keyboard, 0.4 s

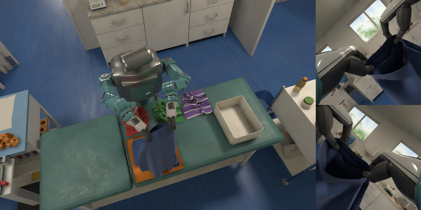R -117 1019 452, 37 80 -47, 51 -60 -62, 0, tips 20 45 122, 16 60 125, 4 53 123. L 4 1024 512, 5 80 -60, -7 60 80, 0, tips 21 -47 122, 20 -59 127, 4 -46 121. Base. Camera 2253, -6 84 54, 100 7 0

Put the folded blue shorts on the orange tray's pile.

R> a5 f25 w16 i1 j1 L> a5 f24 w16 i1
